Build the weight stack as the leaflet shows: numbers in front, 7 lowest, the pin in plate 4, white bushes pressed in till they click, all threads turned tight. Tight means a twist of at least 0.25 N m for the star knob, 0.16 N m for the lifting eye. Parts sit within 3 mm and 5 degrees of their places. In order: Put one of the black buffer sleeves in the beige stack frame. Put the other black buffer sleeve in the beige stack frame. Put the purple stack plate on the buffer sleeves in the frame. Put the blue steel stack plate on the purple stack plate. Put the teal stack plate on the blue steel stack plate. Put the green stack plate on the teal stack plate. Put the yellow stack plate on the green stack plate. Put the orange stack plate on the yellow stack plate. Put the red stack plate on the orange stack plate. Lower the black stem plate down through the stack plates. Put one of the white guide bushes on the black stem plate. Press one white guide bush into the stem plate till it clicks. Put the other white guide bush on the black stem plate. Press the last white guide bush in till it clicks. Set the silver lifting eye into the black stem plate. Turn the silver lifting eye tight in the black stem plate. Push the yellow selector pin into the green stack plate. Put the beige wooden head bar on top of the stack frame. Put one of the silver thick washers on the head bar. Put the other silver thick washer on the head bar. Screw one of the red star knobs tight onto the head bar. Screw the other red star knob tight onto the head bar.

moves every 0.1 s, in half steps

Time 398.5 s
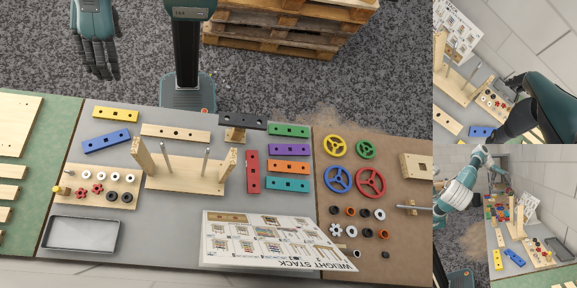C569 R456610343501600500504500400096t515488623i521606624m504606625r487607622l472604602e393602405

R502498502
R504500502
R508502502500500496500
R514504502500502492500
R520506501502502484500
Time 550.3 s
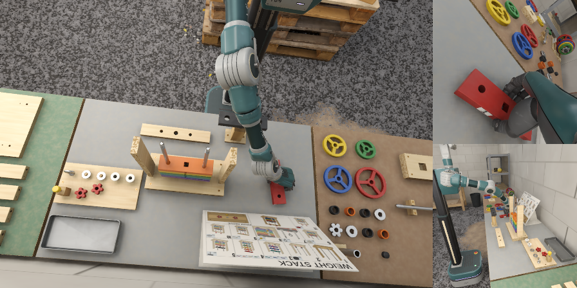C569 R585728294501599483600500505044t515518624i521576626m504577625r487577622l472575609e530625349

Rt505544483i499474493m500485497l500499500
Ri499473493r500493498l500497500
hold
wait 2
R500480504
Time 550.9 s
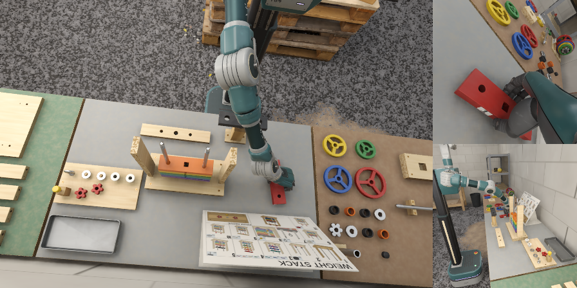C569 R585728294502599483600499505042t515519624i521576625m504577625r487577622l472572609e530625349

R500462504e477470492
R500442502500502500500e467456492
R498426504500504496500e457450491
R495406513501508492500e437434495
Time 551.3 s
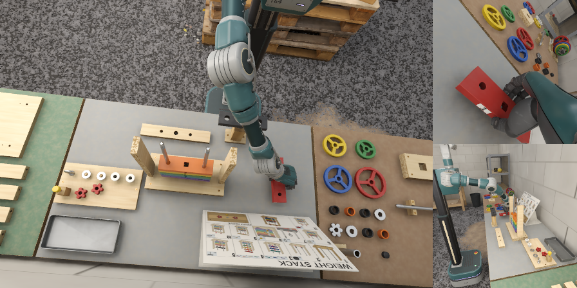C569 R584720295502599484600499504042t518519624i521577626m504576626r487576621l472572609e523617347

R492394521500514486500e421432499
R488388523500518482500e416428507
R487388528502518480500e421434513
R487386528504518477500t500543483i500472492m501486495
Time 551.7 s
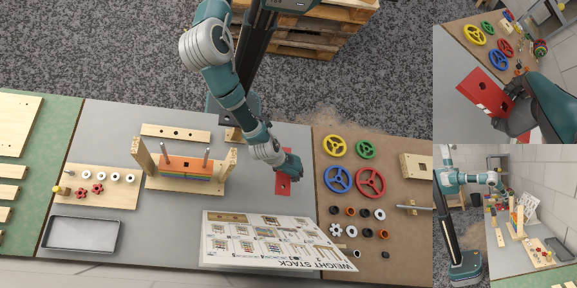C569 R582699299512598483599487492042t518519624i521577626m504576626r487575621l472572609e506602349

R489386529504518477500
R487388530504518477500
R489388529502518480500
R489388529502520480500
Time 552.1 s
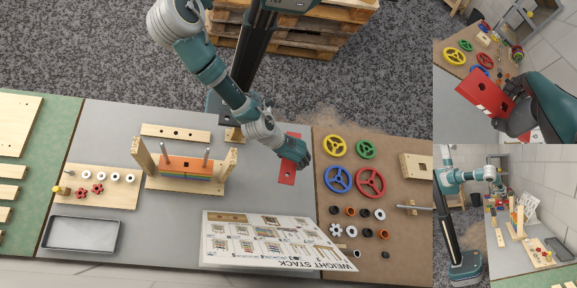C569 R580676305525595482593471478042t518519625i522576626m505576626r487575621l472572609e490591355

R489388529504520479500t499543483i498474492r501495500
R487390528504518477500
R487390528502518478500
R483390530502520480500
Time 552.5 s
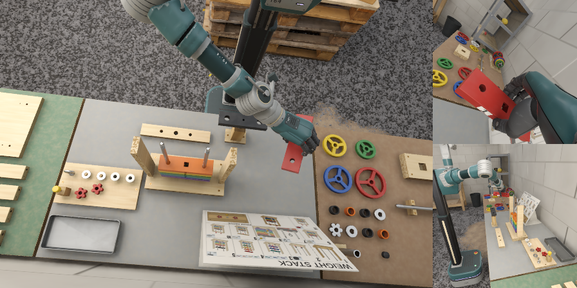C569 R578654310538590479583457465042t515518624i520575625m504576626r488576622l472572609e477583365

R477394531504522483500
R461406526505528491500t503544482i500475493r500494499
R444424522508532499500
R432448518511534507500
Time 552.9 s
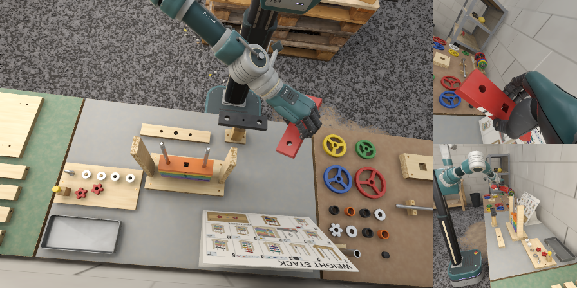C569 R569635315540588474571453448042t514518624i520575625m504576626r488576622l472572609e469570377

R427468512511532511500
R428484508512530515500
R434490503510528515500
R440490503510524515500e508460537
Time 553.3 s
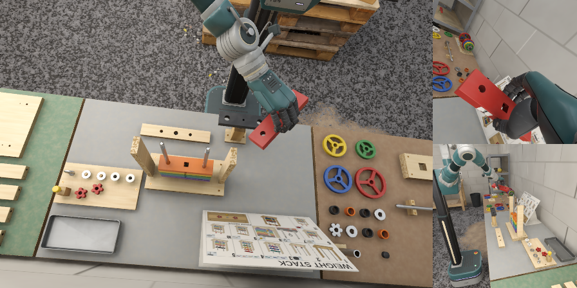C569 R554632317527593475561463430042t514518624i520575625m504576626r487576622l472572609e470554389

R442490502510524515500e490488533
R442492504510522515500e485496530
R438492507510524517500e487494532
R432490507512528519500e489496531
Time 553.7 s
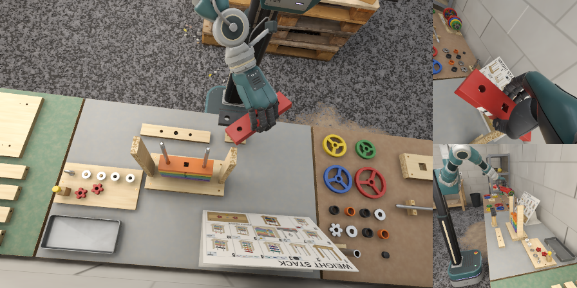C569 R542632317515596478552473419042t514518624i520575625m504576626r487576622l472572609e466554396

R428490506512530519500e485500532
R424490506512530519500e483510526
R424492504512530519500t504544483m500486495e478520521
R424490502512530519500e477528513
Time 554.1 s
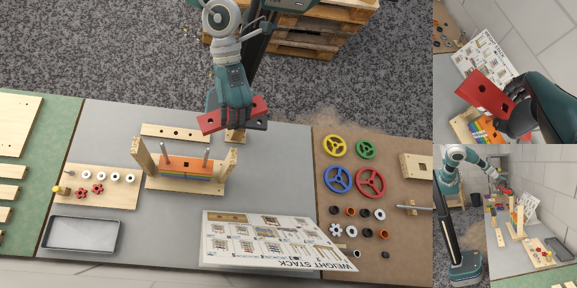C569 R526632319498599486536488407042t515518624i520575625m504576626r487576622l472572609e461556402

R425492494512532519500e482530502
R425492480512534517500e485532492
R427492458507534513500e489536477
R430492435503532508500e496540462
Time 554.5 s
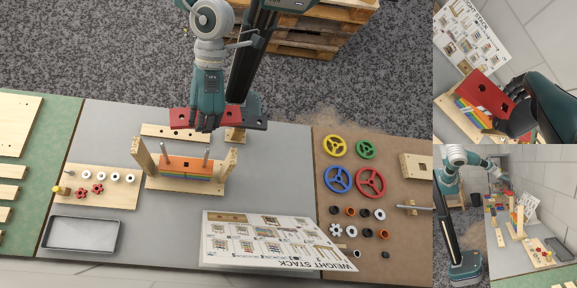C569 R506632315484599498511500401042t516518624i520576625m504576625r488576622l472572609e458563400

R442496428500528504500e501542456
R457502434500522502500e503544455
R475508454498516502500e502540464
R491514477498508502500e499534476
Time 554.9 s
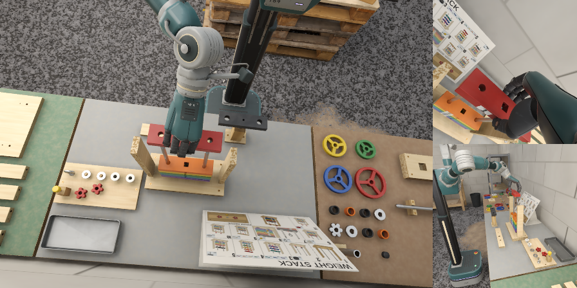C569 R495634302482598503493502400042t516518624i520576625m504576625r488576622l472572609e458572392

R501510494e497528488
R504500502e498514496
R504492502498500500500e500504498
Re500502498
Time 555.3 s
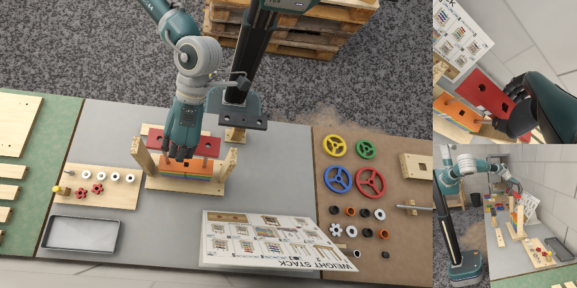C569 R495637301482598503492501400042t516518624i520576625m504576625r488576622l472572609e457575391

hold
hold
R502492504496498500500
R504496504490496499500
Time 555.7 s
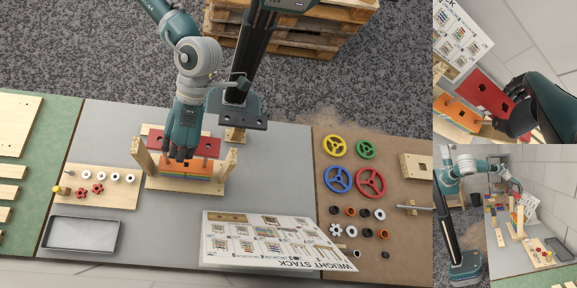C569 R495637301482598502493500400042t516518624i520576625m504576625r488576622l472572609e457576391

R504504504490496499500
R504510504e496508502
R504516504e500504498
R504518504e501506494
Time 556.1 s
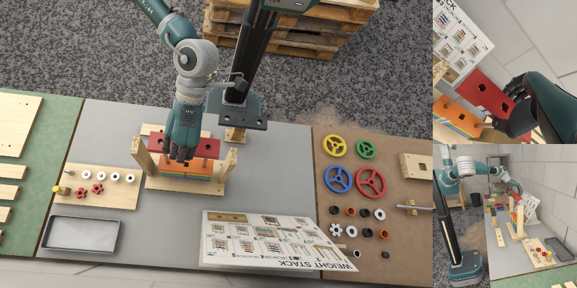C569 R495640301483598497494496400042t516518624i520576625m504576625r488575622l472572609e456578392

R504532504e499512494
R502550504e501522488
R502572504t501544483r501494499e502528484
R502582502e500546482
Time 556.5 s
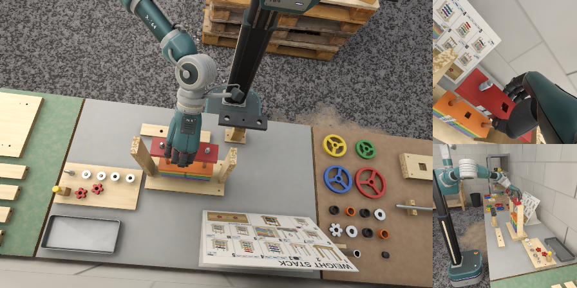C569 R495653301482598497494496400042t516518624i520576625m504576625r488575622l472572609e456582390

R502586504e498556484
R500588504e502552482
R502582504e508540479
R502572504e510536479
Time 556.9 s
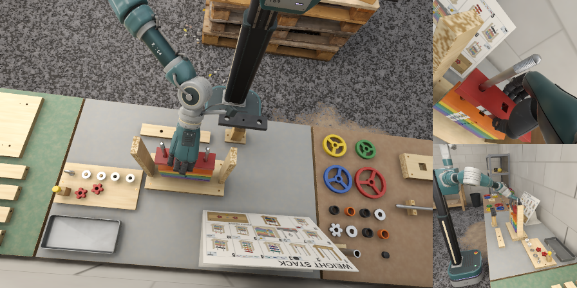C569 R494673301482598497494496400042t516518624i520576625m504576625r488576622l472572609e456593386

R500554504e507528487
R500534504e507520487
R500520504e505514491
R500510504e505510491
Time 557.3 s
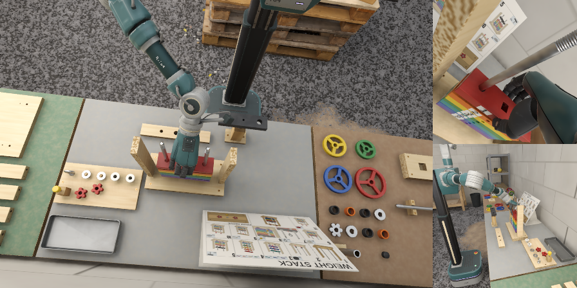C569 R494683301482598497494496400042t516518624i520576625m504576625r488576622l472572609e457597383

R500506504500500502500e504508496
Re504500496
hold
hold
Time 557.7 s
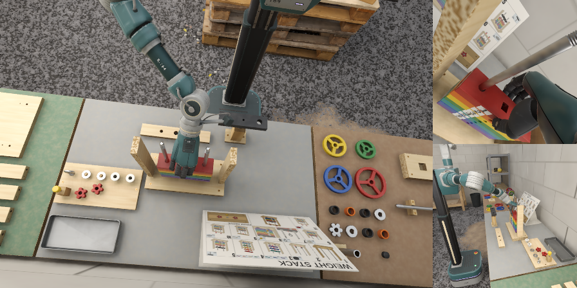C569 R494685301482598497494496400042t516518624i520576625m504576625r488575622l472572609e458598383

R500500504t500532491i500482496m500490497r500496499
Rt500510498i500495499m500497499r500499500
Rt500499500i500501500m500501500r500501500l500501500
Ri500501500m500501500r500501500l500502500
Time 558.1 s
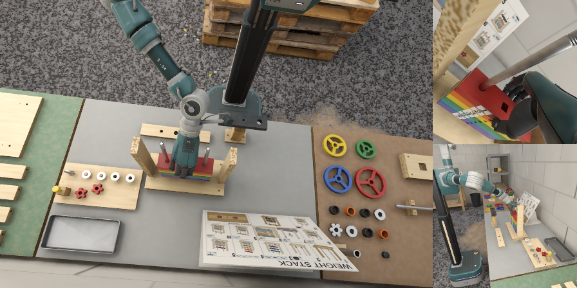C569 R494685301481598497494496400046t516516624i521577625m504577626r488577622l472572609e458598383

Rt500498500i500501500m500502500r500502500l500503500
Rt500499500i500502500m500502500r500503500l500503500
Rt499494500i500506500m500506500r500506500l500508500
Rt499492500i500508500m500506500r500506500l500510500
Rt499495500i500505500m500504500r500504499
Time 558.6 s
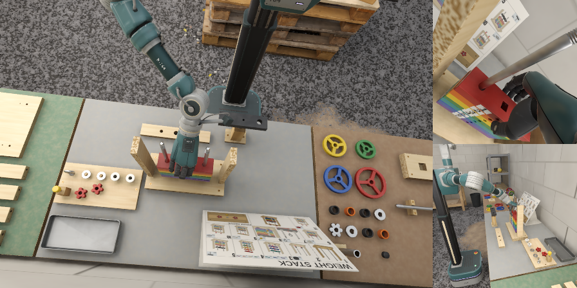C569 R494686301481598497494496400057t516511624i521584626m504583626r488582622l472581609e458598383

Rt500499500i501500500m500500499r500501499l500504500
R504494502t500502500i500497500m500499500
R504478502
R505458508
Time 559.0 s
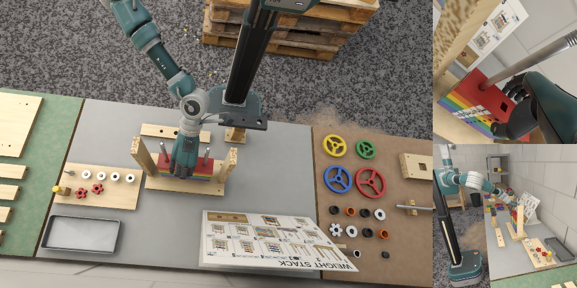C569 R494684301481598497494496400058t515510624i521583625m504583625r488583621l472585609e457598383

R505446530
R510440551e477476543
R516438573e472474553
R529442583i500501500e477480549
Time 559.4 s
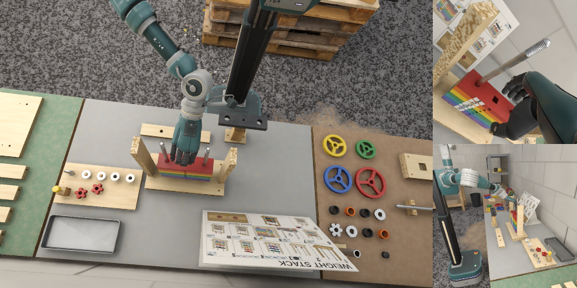C569 R495674308481598497494496400057t515511624i521583626m504583625r488583621l472585609e453593392

R557462580502502500500e494488517
R582490571e508498483
R597510560504502500500e525500451
R600520553504502500500e541504431
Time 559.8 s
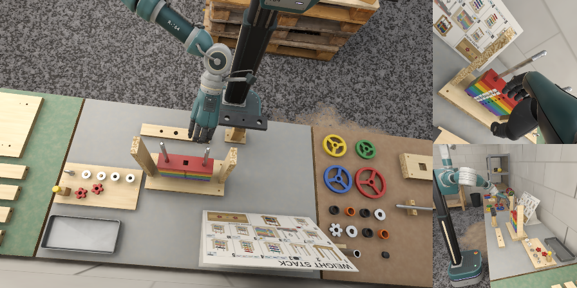C569 R511668325482598498493497400057t515511624i521583625m504583626r488583621l472585609e454592390

R602520551504502500500
R602522553502502500500
R603522555502504500500e571522414
R598524552e577524417
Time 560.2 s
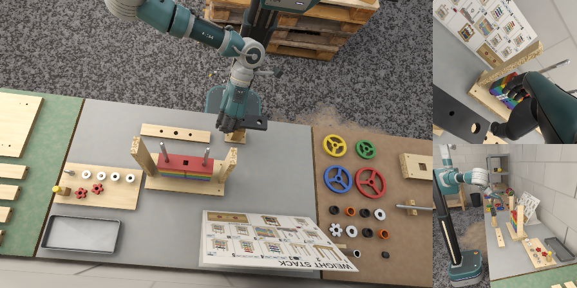C569 R530672335482598499492498400057t515511624i521583625m504583626r488583621l472585609e467595372

R583534543504502500500e575532431
R564544533
R536546518
R515540508
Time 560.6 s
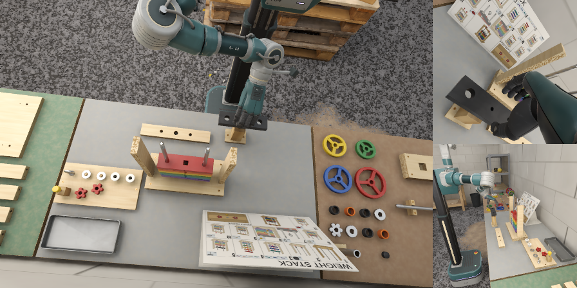C569 R545680343482598501490500400057t515511624i521583625m504583626r488583621l472585609e480603360

R504524504l500501500
R502508502500500498500
hold
R502498502
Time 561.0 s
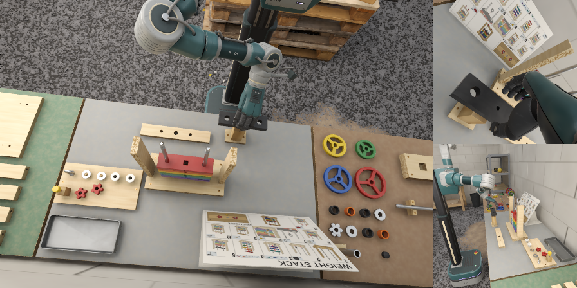C569 R546684343483599501490500401057t515511624i521583625m504583626r488583621l472586609e481605360

hold
hold
R502508502
R502522502
R504530502e508518497
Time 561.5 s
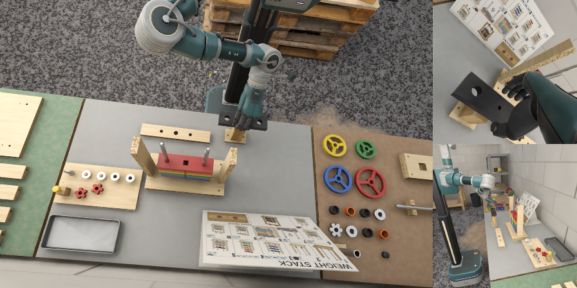C569 R546686343483599502490500401057t515511624i521583625m504583626r488583621l472586609e481607360

R504530502e511512495
R502522502e508508497
R500510502e502506502
Re500502502
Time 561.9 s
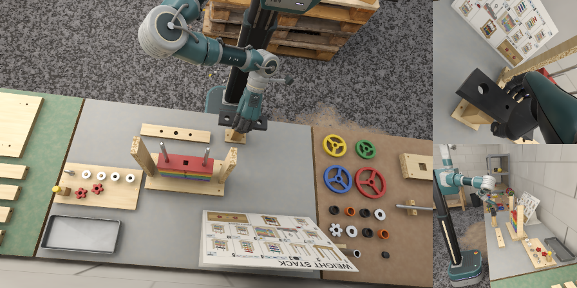C569 R546691343483599501490500401057t515511624i521583625m504583626r488583621l472586609e482609359

Rt500501500m500499500r500499500
Rt500506500i500494500m500494500r500494500l501495500
Rt500512500i500488500m500488500r500488500l501489500
Rt500512500i500488500m500488500r500488500l500489500
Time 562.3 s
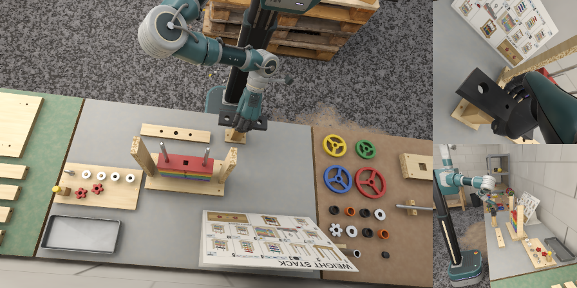C569 R546691343483599501490500401051t515514624i521580626m504579626r488580621l473583610e482609359

Rt499500500i500499500m500500499r499500500l500494500
Rt501519496i500494498m500498498r500498500
R502500504t503536489i500485496m500493497r500496499
Rt504545484i499478495m501488497r501494499
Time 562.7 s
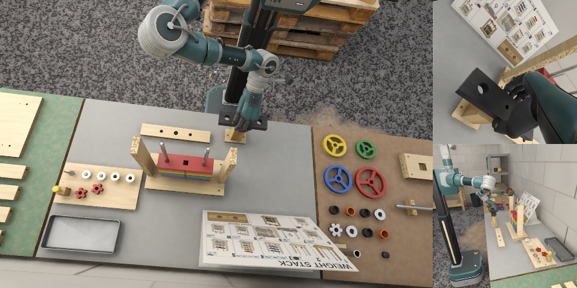C569 R546691343483599501490500400045t516518624i521577625m504578625r487577622l473575610e482609359

Rt504542485i499477495m501487497
Rt503543484i499474494m501484496r501493499l500498500
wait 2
Rm500485496
hold
R502488502
